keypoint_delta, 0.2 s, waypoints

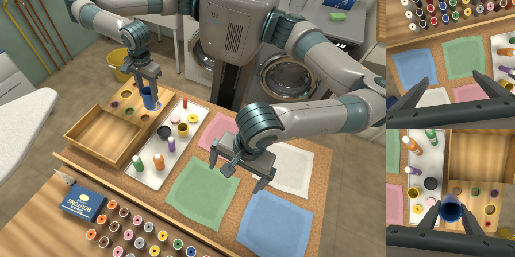R -168 625 586, 0 100 -1, -85 1 53, 55. L 128 581 230, 0 100 0, -85 0 53, 128. Base. Camera 1585, 1 82 57, 100 -2 0

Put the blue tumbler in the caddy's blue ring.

R496512549498500505505499500 L500500500500500500500500500 B500500500
